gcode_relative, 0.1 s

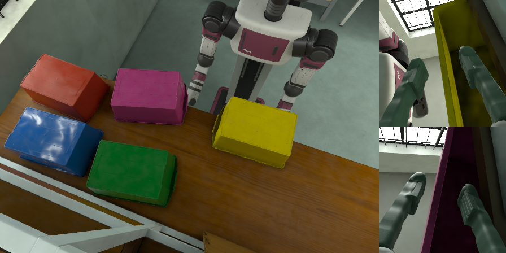R 292 -445 883, 26 -66 70, 96 27 -10, 40. L 281 76 863, 10 -84 53, 99 4 -11, 40. Camera 819 -23 1953, -33 -15 -93, -36 93 -2

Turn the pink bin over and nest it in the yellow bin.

T1 G91 G1 X0.3 Y-0.1 Z10.0
T2 G91 G1 X1.0 Y2.1 Z10.2 A-1.1 B-0.2 C0.2 S39.6
